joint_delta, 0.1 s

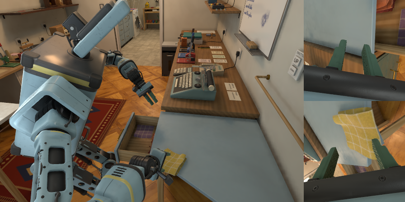R joints 63 79 -69 131 47 -25 106, 415 -240 808, 50 54 -68, -45 -50 -74, 64. L joints 83 66 -77 139 39 -53 -48, 429 171 858, 52 -43 -74, -57 47 -67, 30. Torso joints 394. Base. Camera 312 -733 1459, 10 83 -55, 99 -14 -4

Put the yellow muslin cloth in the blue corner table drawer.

R440535512499408597563500 L500500500500500499500500 B500500500
